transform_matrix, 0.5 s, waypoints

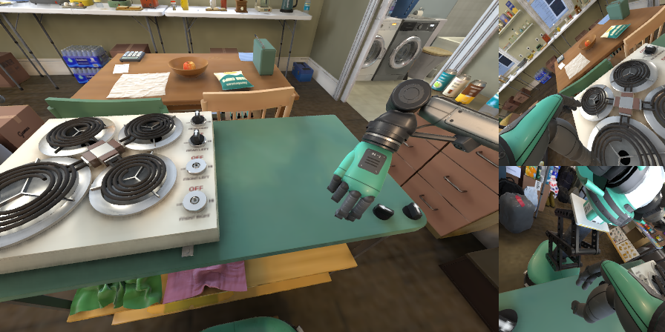R 355 -273 859, 1 -1 -100, -70 72 -1, 28, tips 15 25 124, 24 68 125, 6 68 126, -10 40 66, -22 39 59. L 517 380 1024, 0 0 -100, -100 0 0, 96, tips 15 12 123, 21 -106 124, 4 -106 125, -13 -107 122, -28 -104 102. Base. Head -10 33. Camera 193 -15 1193, 67 -14 -73, -17 -98 4
right matrix: -0.717 -0.697 0.009 0.355 -0.697 0.717 -0.006 -0.273 -0.002 -0.011 -1.000 0.859; gripper: 0.028; thumb: 0.015 0.025 0.124; index: 0.024 0.068 0.125; middle: 0.006 0.068 0.126; ring: -0.010 0.040 0.066; little: -0.022 0.039 0.059
left matrix: -0.001 -1.000 -0.003 0.517 -1.000 0.001 0.000 0.380 0.000 0.003 -1.000 1.024; gripper: 0.096; thumb: 0.015 0.012 0.123; index: 0.021 -0.106 0.124; middle: 0.004 -0.106 0.125; ring: -0.013 -0.107 0.122; little: -0.028 -0.104 0.102
base: 0.000 0.000 0.000
head: -0.174 0.576

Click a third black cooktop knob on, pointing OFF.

right matrix: -0.718 -0.696 0.009 0.355 -0.697 0.717 -0.006 -0.273 -0.003 -0.010 -1.000 0.859; thumb: 0.015 0.026 0.124; index: 0.024 0.068 0.126; ring: -0.010 0.040 0.065; little: -0.021 0.039 0.059
left matrix: 0.000 -1.000 -0.004 0.517 -1.000 0.000 0.000 0.380 0.000 0.004 -1.000 1.024
base: 0.001 -0.108 0.003
